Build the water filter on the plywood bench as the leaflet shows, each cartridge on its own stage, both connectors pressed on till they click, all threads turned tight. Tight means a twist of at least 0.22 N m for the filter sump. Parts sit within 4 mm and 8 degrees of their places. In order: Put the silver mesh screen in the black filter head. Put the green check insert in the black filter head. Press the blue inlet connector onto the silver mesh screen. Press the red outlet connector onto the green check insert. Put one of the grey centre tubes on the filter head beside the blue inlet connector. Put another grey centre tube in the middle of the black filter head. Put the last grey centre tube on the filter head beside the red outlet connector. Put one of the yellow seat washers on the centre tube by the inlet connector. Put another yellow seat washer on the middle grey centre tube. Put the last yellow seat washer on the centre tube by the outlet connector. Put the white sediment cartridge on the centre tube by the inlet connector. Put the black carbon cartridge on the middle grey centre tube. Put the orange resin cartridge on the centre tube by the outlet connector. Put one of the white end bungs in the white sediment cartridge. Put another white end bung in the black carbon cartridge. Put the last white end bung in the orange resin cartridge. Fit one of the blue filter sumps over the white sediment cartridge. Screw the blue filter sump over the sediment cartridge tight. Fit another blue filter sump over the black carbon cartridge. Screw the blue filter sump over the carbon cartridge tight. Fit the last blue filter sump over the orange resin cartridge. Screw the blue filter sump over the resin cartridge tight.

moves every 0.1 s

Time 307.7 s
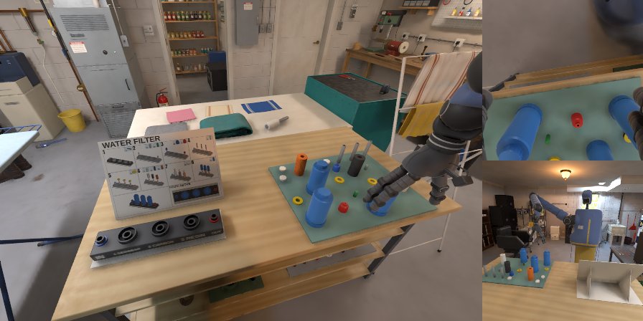C538 R614608347500600499400500495153t500408677i515590678m485590678e676483266 E498537

R499499499
R499497499
R499493499e502498499
R499488499e502493500
R498484499e502489500
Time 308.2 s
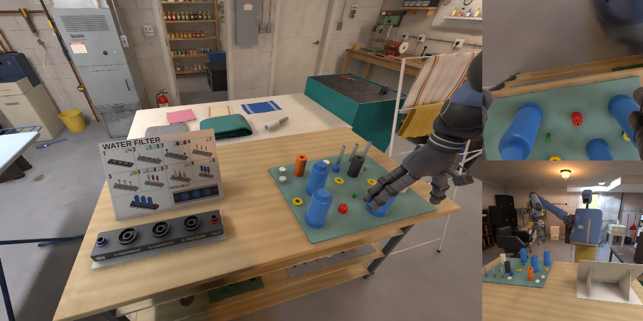C538 R614608347500600499400500495153t500408677i515590678m485590678e676483266 E498537

R498481499e502486499
R499476499e502483498
R499474499e502482497
R499476499e502482498
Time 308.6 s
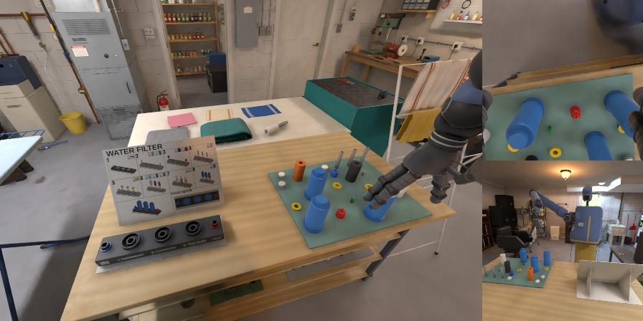C538 R614606347500600499400500495153t500408677i515590678m485590678e676482265 E498537

R499479498e502484500
R499479499e503483500
R499478499e502482499
R499478499e502483499
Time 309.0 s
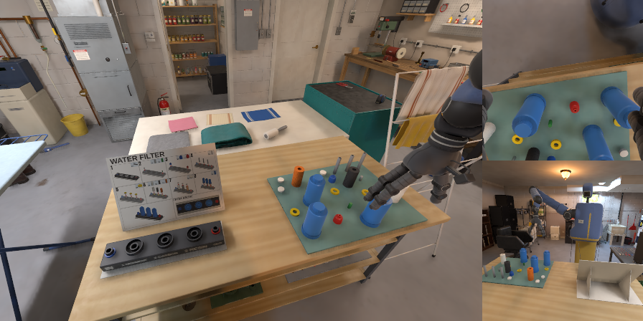C538 R614606347500600499400500495153t500408677i515590678m485590678e675482265 E498537

R498479499e503485500
R498479499e503484500
R499477499e502482499
R499479499e502483499
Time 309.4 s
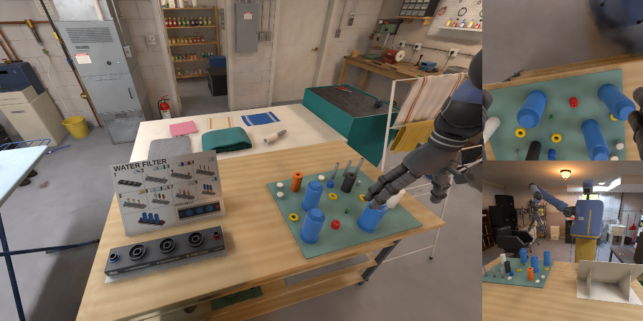C538 R614606347500600499400500495153t500408677i515590678m485590678e675482265 E498537

R499480498e503484499
R499477498e503483499
R499476499e502482499
R498477499e502482499
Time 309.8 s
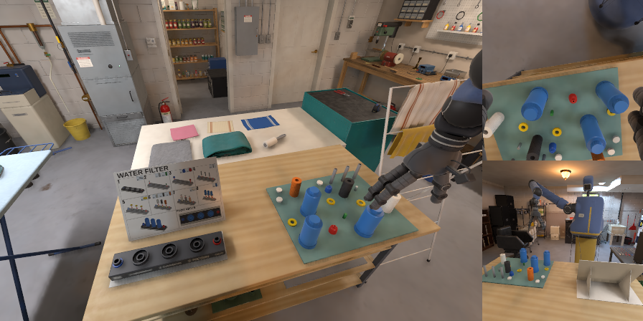C538 R614606347500600499400500495153t500408677i515590678m485590678e675482265 E498537

R498479499e502483499
R499479499e502484499
R499480499e503485499
R499480499e503485499
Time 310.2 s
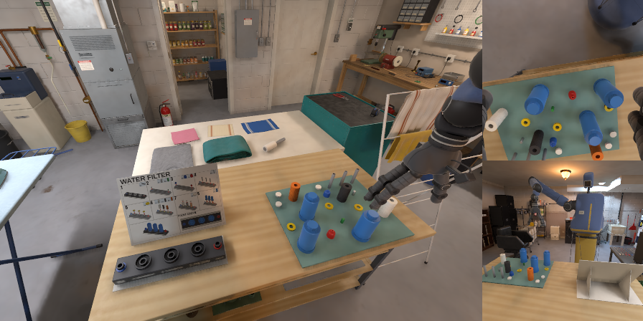C538 R614606347500600499400500495153t500408677i515590678m485590678e675482265 E498537

R499480499e503485500
R498478499e503484499
R498479498e503484499
R498482498e503485500
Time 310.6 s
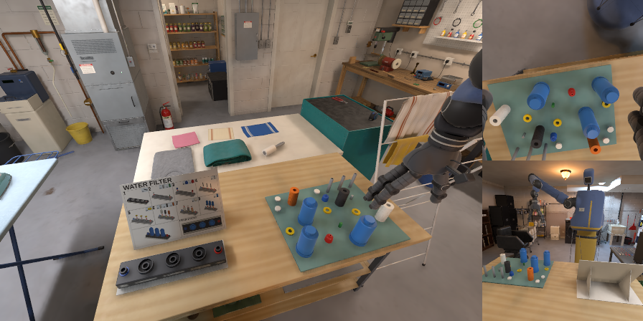C538 R614606347500600499400500495153t500408677i515590678m485590678e675481265 E498537

R499487499e503488502
R499492499e503495501
hold
hold
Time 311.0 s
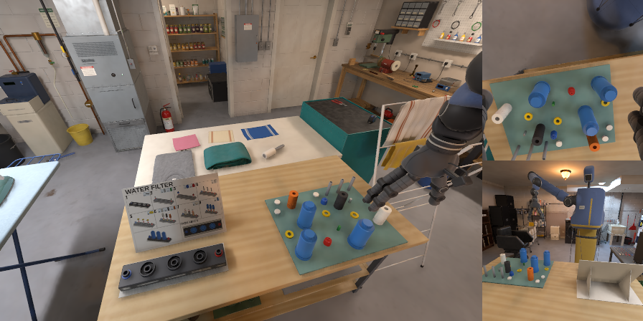C538 R614608347500600499400500495153t500408677i515590678m485590678e676483266 E498537

hold
hold
B500501503
B499503514
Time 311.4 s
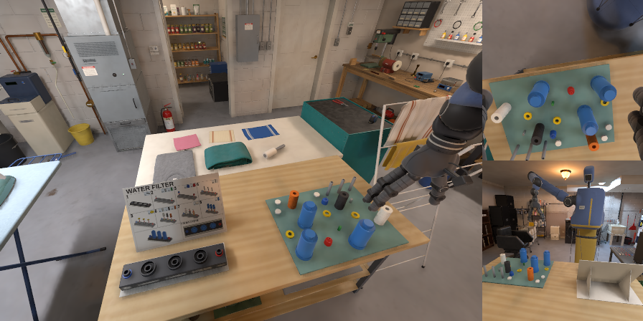C538 R614608347500600499400500495153t500408677i515590678m485590678e675483266 E498537

B497505528
B496506533
B497505524
hold
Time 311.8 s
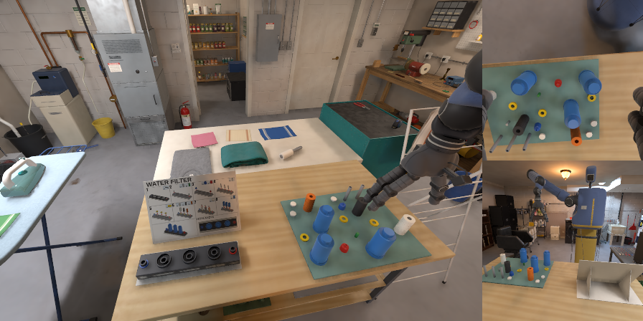C538 R614608347500600499400500495153t500408677i515590678m485590678e676482265 E498537

hold
hold
hold
hold
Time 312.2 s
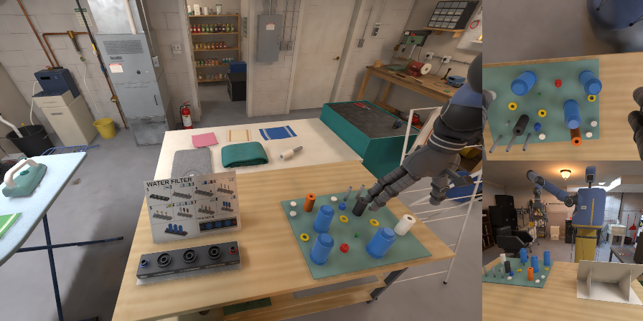C538 R614608347500600499400500495153t500408677i515590678m485590678e675483266 E498537

hold
hold
hold
hold
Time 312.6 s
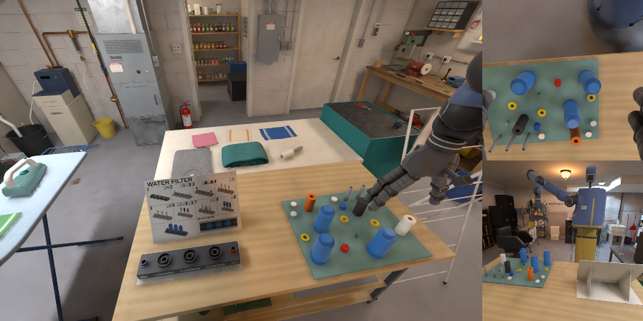C538 R614608347500600499400500495153t500408677i515590678m485590678e676483266 E498537

hold
E497505
E486521
E474538
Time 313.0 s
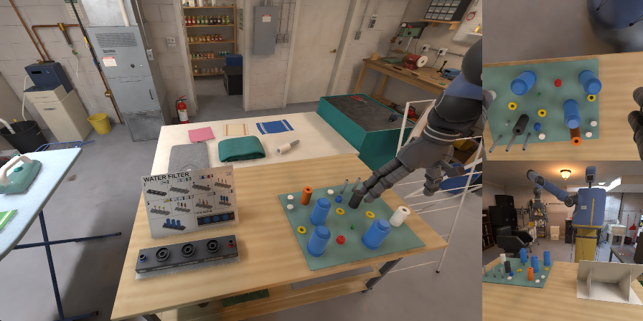C539 R612607349500600499400500494153t500408677i515590678m485590678e675482269 E497539

E470544
E478532
hold
hold
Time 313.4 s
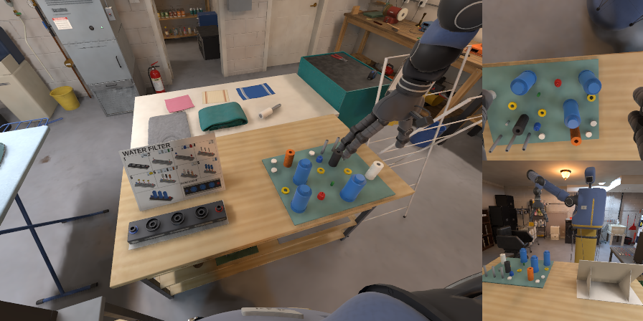C548 R599604362500600499401500484153t500408677i515590678m485590678e670479288 E491547

hold
hold
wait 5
R500499499
R501499499
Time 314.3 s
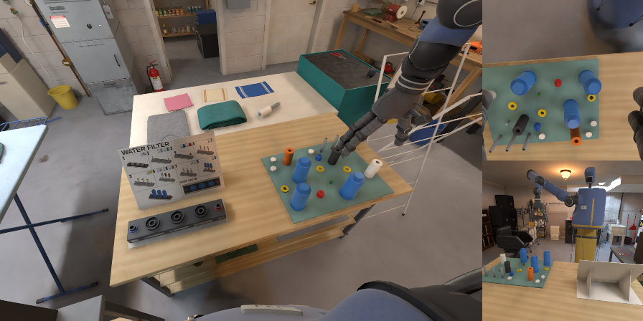C548 R599604362500600499401500483153t500408677i515590678m485590678e670479289 E491548

R502498499501501500500
R502498499501501501500
R503498499501501501500
R504499500
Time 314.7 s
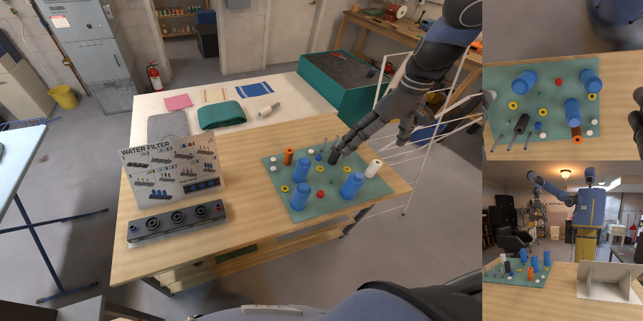C548 R601604363499600500401499484153t500408677i515590678m485590678e672482287 E491548

R504499500500501501500e504504495
R504499500500502501500
R505499500501502501500
R506499500501501501500
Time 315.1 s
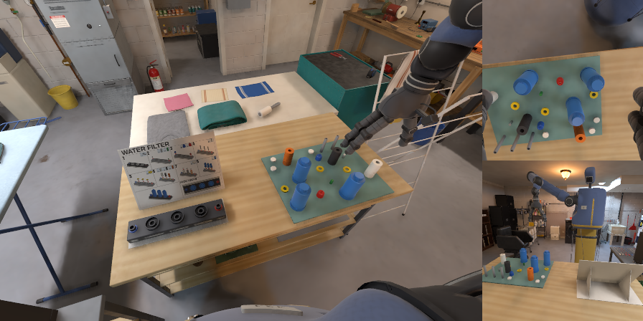C548 R603605363497600501401497487153t500408677i515590678m485590678e674483285 E491548

R507499500501501501500
R507500500502502501500e508510491
R507501500501502502500e508510490
R507500501501502502500
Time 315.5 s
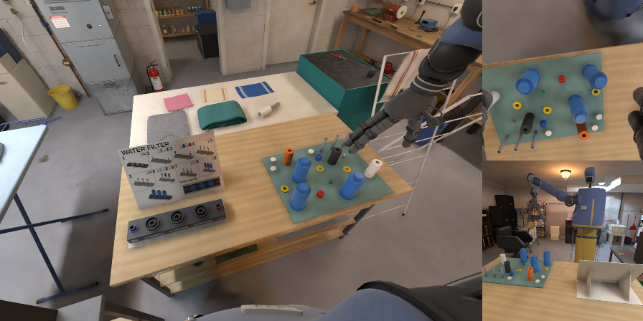C548 R606605364495600502401495489153t500408677i515590678m485590678e677486281 E491548

R507500501501502501500
R508501501501502501500
R508502500501502502500
R508502500502502502500e511516488
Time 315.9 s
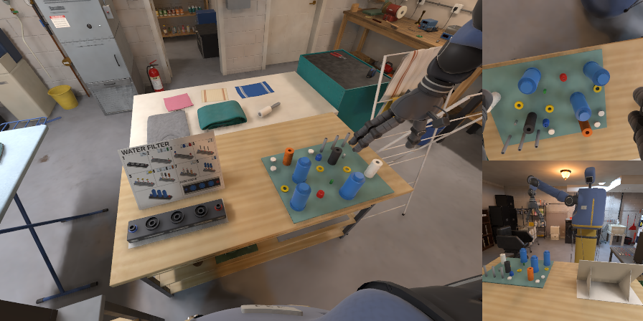C548 R610606365491600504401492492153t500408677i515590678m485590678e680491277 E491548

R508503501502502502500e510515489
R507503501501502503500
R507503501501502503500
R507505501501502502500
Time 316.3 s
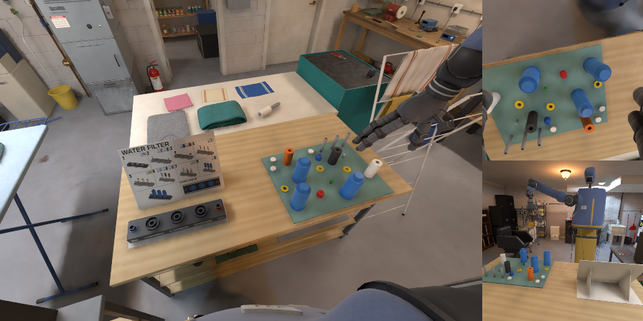C548 R614608366487599506401487495153t500408677i515590678m485590678e684498273 E491548

R507506501501501502500
R506505502501501503500e510521491
R505506502502502503500e510524492
R505507502502502503500e509522492
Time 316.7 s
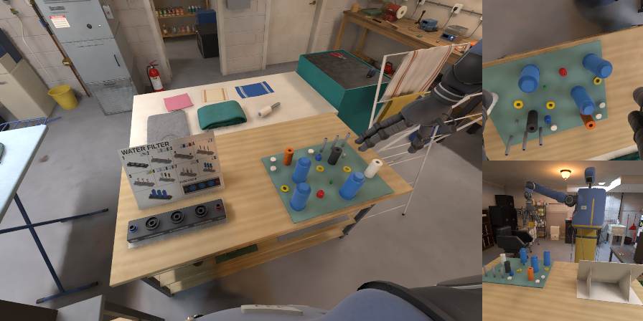C548 R617611368483598508401483496153t500408677i515590678m485590678e688506269 E491548

R504508502501501503500e508522494
R503509503501501503500e507523496
R502509504501501503500e507523497
R501509504501500503500e507522497
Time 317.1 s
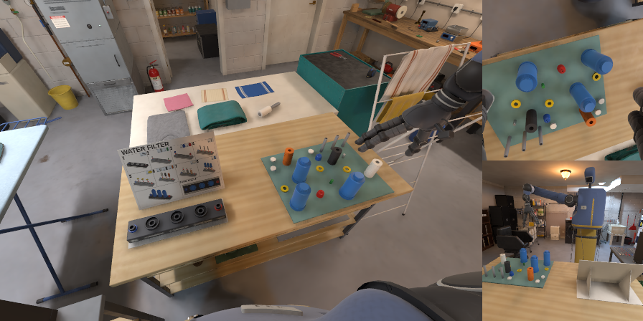C548 R619615370478597510402478498153t500408677i515590678m485590678e691515267 E491548

R500510504501500503500e506523498
R499510505501500503500e505523500
R498511506501500503500e505522500
R497512506501500503500e504521501
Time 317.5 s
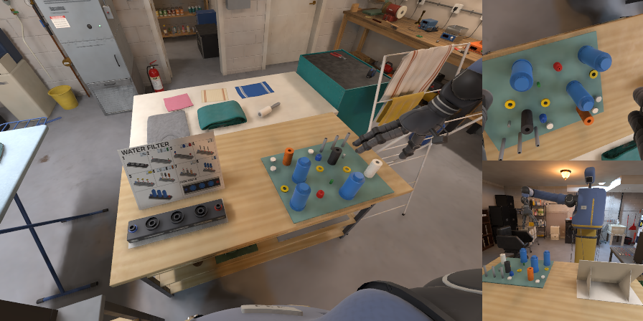C548 R619621373472595511404472497153t500408677i515590678m485590678e693526267 E491548

R495512506501500503500e504521501
R494512507501499504500e503523503
R493511507501499503500e502522505
R491512508501499503500e501522507
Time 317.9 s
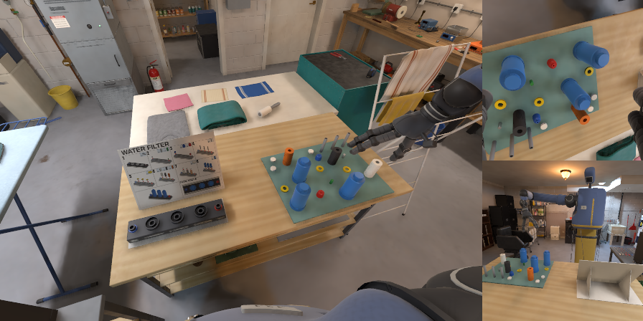C548 R617627376467594512406467496153t500408677i515590678m485590678e695537269 E491548

R490511509501498503500e500520509
R489511509501498503500e500520509
R488512509501498503500e499519510
R487511510501497502500e498518512
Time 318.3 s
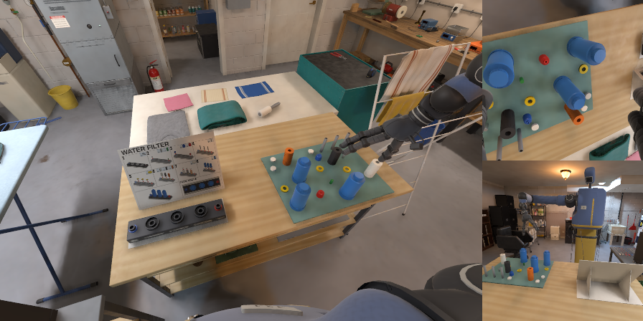C548 R613632380462592512407463493153t500408677i515590678m485590678e694546274 E491548

R486510511502497502500e498517514
R484510511501497502500e497519513
R483509511501497502500e497517515
R482509512501497502500e496514516
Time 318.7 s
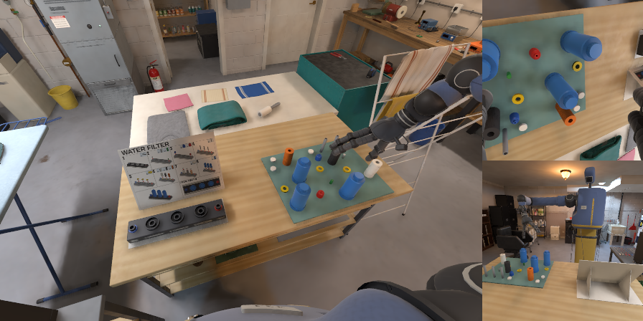C548 R606639386458590511409459488153t500408677i515590678m485590678e693555281 E491548

R482508512502496501500e495513517
R481507512502496501500e495512518
R481506513501496501500e493512521
R480505514501495501500e492511523
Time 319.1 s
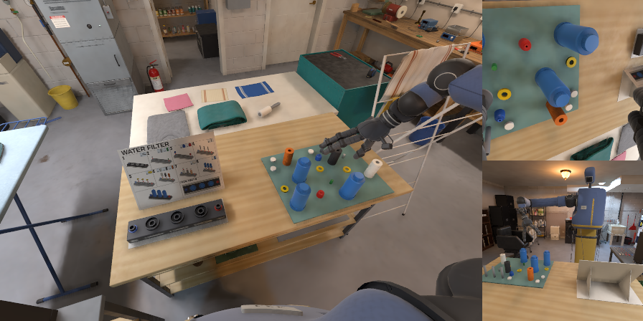C548 R598642392456589510411458481153t500408677i515590678m485590678e690561290 E491548

R479505513502495500500e492507522
R479504513502496500500e492507520
R480502513502496500500e491506522
R480502512502495499500e491503521
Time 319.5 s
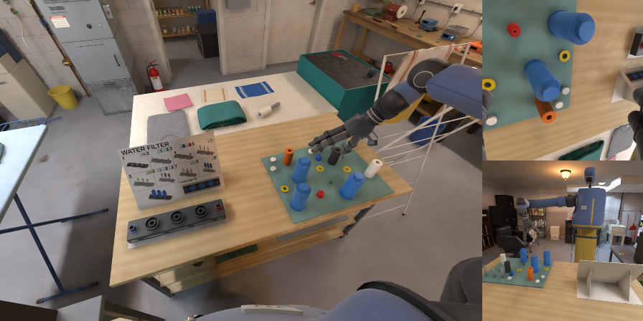C548 R590645398455589508413458474153t500408677i515590678m485590678e686564299 E491548

R482501512502495499500e490503523
R483501512501496499500e490500522
R485501511501496498500e490499521
R487500510501496497500e490499520
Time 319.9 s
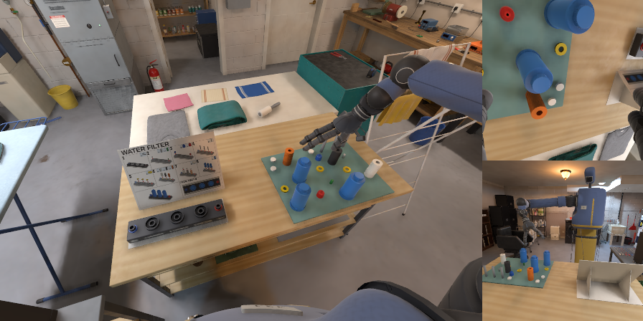C548 R583646403455589507414459468153t500408677i515590678m485590678e682564309 E491548

R489500508500497497500e491497517
R491499507500498497500e492495515
R493499507500498497500e492493515
R496499506499498496500e491492516
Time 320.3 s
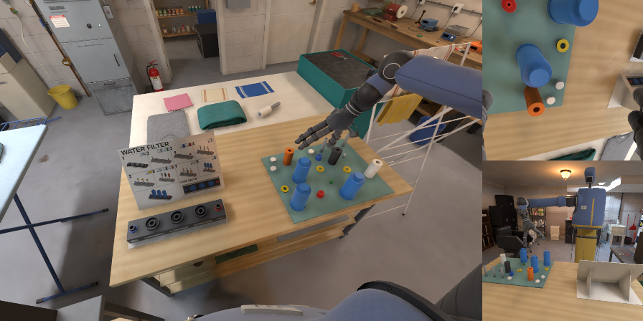C548 R579647408459591505414464464153t500408677i515590678m485590678e678561316 E491548

R498498505499499496500e492491515
R499498505499499495500e492491513
R502498504499500495500e493491512
R503497504499500495500e493490511
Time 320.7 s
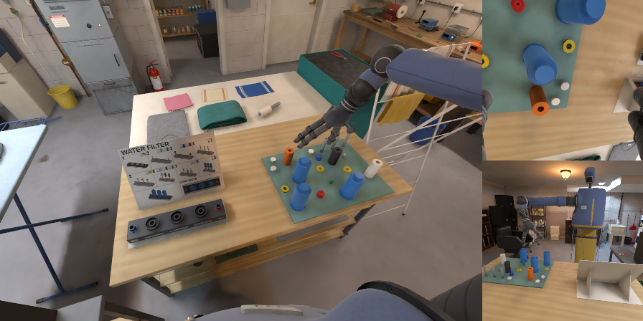C548 R580647411465594502413469463153t500408677i515590678m485590678e674557322 E491548

R504497503499500495500e494488511
R505496503499500495500e494488510
R506495504499500495500e494490510
R505494504500500495500e495490509
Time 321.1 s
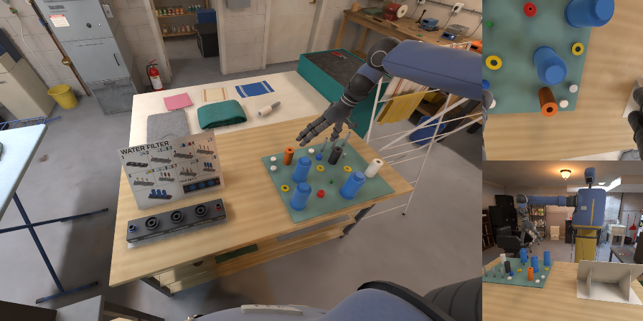C548 R583645413472596501411474463153t500408677i515590678m485590678e672551326 E491548

R506496503500500495500
R507495503499501495500e495489508
R507495503499501495500e494485508
R507493503500500495500e494487507
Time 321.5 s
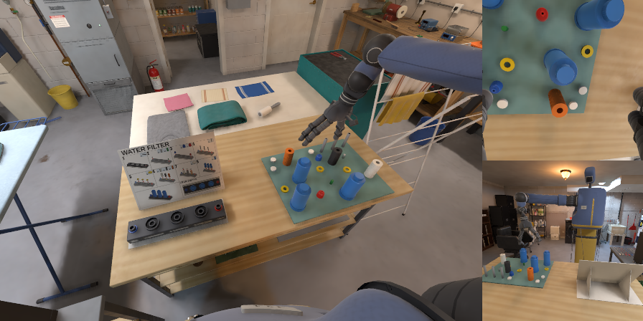C548 R586645415478598500409480465153t500408677i515590678m485590678e669546329 E491548

R507493503500500495500e494490507
R508493503499501496500e495489506
R508493502499501496500e496491505
R507492502500501495500e495489505
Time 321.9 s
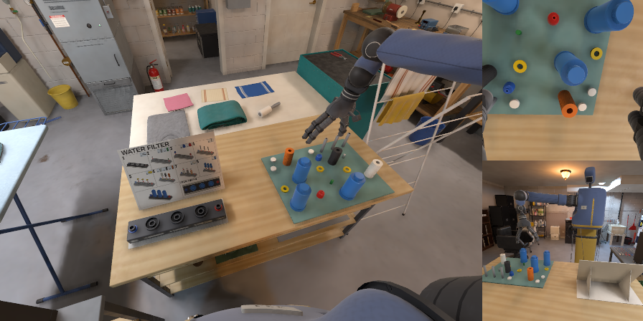C548 R590643416484599500407485465153t500408677i515590678m485590678e668542331 E491548

R507492502500501495500e495488505
R507493502500501496500e496492504
R507493502500501496500e496491504
R507494501500501496500e496493504
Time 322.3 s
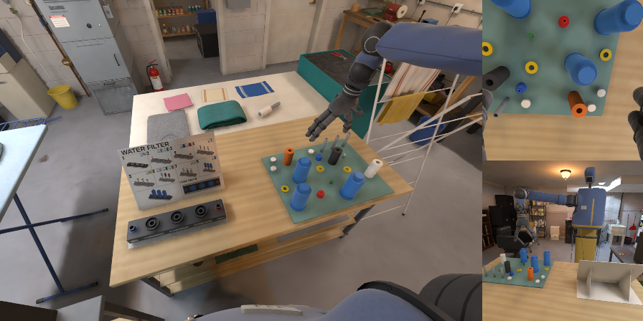C548 R594640418490600500406491467153t500408677i515590678m485590678e666536332 E491548

R507492501500501497500e497494503
R507493501500500497500e496492503
R506493501500500497500e496492503
R505493501500501497500e496495504
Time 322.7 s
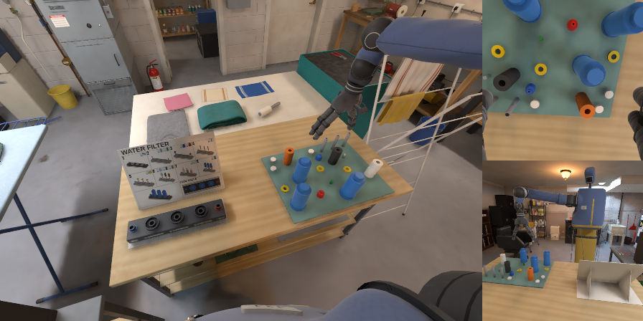C548 R598637419495600500406495467153t500408677i515590678m485590678e665533333 E491548

R504493501500501497500e497495503
R504495500e497494502
R504495500500500498500
R504495500500501498500
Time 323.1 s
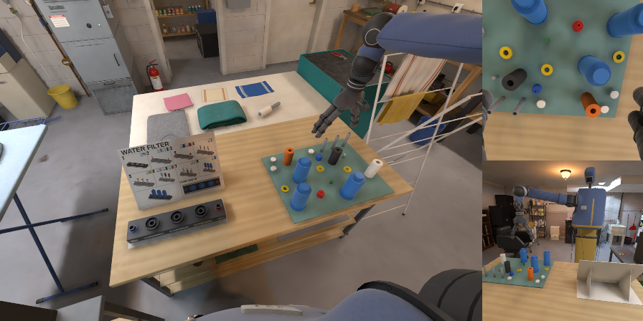C548 R600635420498600500405498468153t500408677i515590678m485590678e664530334 E491548

R503496499
R502496499500500499500
R501496499
R501497499500500499500
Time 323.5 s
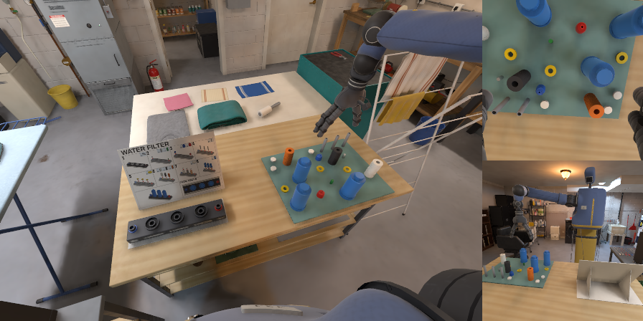C548 R602635420499600500405499469153t500408677i515590678m485590678e664529334 E491548

Re498497502
hold
hold
hold
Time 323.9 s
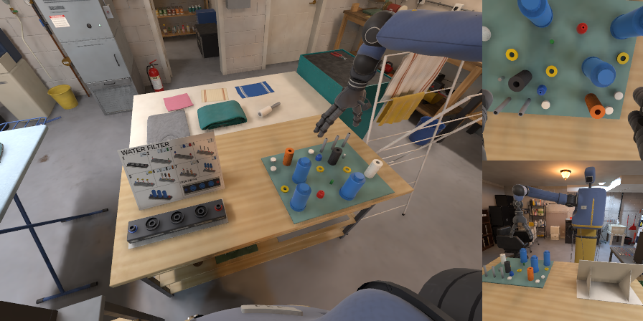C548 R602635420500600500405500469153t500408677i515590678m485590678e663528334 E491548

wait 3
R498497498
R497496497
hold
hold
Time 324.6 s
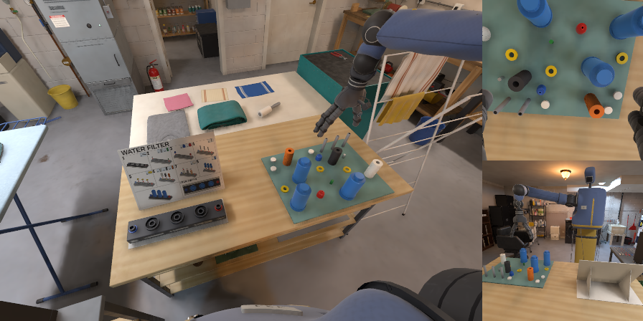C548 R602634420500600500405500469153t500408677i515590678m485590678e663528334 E491548

hold
R500495496
R501490492e502492495
R503482487e504483490
R505475481e506477485
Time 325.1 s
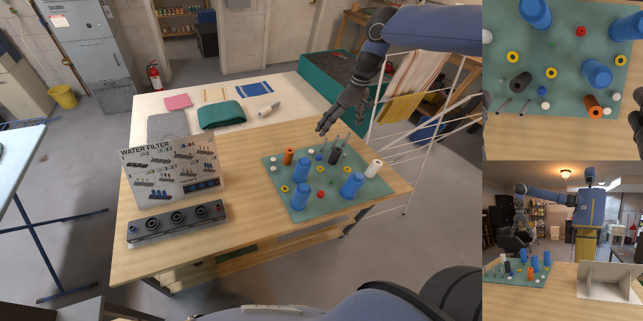C548 R602632418500600500405500469153t500408677i515590678m485590678e665524331 E491548

R507469476e510481480
R508465473
R507467475e512493480
R507471478e507484482
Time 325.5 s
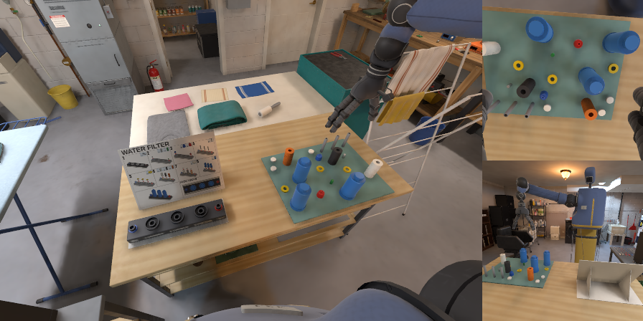C548 R606617407499600501405500469153t500408677i515590678m485590678e671518321 E491548

R506473479499501499500e505479482
R505474481e504479482
R503478483e502482486
R502485488e501488491
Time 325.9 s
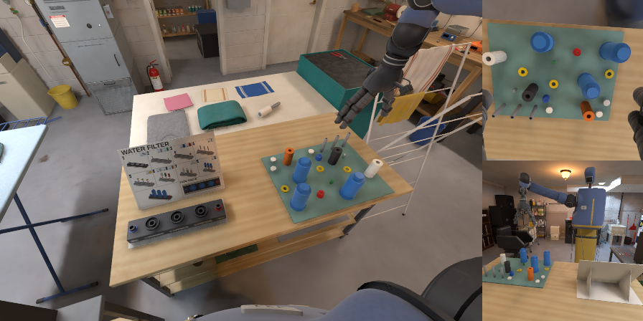C548 R609606399500600501405500470153t500408677i515590678m485590678e673509313 E491548

R501491493e501494495
hold
hold
hold
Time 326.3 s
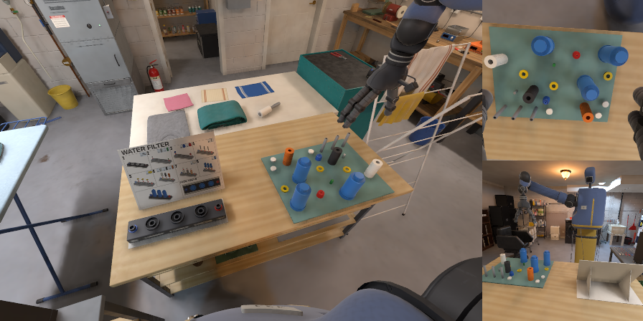C548 R610605398500600500405500470153t500408677i515590678m485590678e673507311 E491548

hold
R500499500t500507500i500493500m500493500
R501502502500501500500t500512500i500488500m500488500
R503506505500502500500t500511500i500489500m500489500
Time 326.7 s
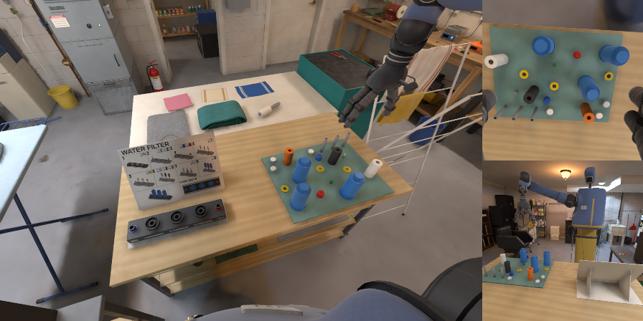C548 R610605399500600500405500470151t500412677i515586679m485586679e672507312 E491548

R505508508500503500500t500509499i500490499m500490499
R507511511500504500500t500507500i500489500m500489500
R508514513501504500500t500506500i500489500m500489500
R510516515501505500500t500506500i500488500m500488500
